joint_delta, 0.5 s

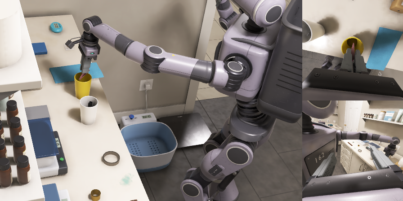R joints 49 33 -6 122 -53 76 -39, 303 -112 391, -19 98 -7, 92 20 33, 94. L joints 96 26 -91 37 -94 92 60, 626 343 142, 8 9 -99, 76 -65 0, 11. Torso joints 377. Camera -231 1797 1374, 27 -73 -63, -89 -44 12

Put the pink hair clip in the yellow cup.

L442459512381521467426496
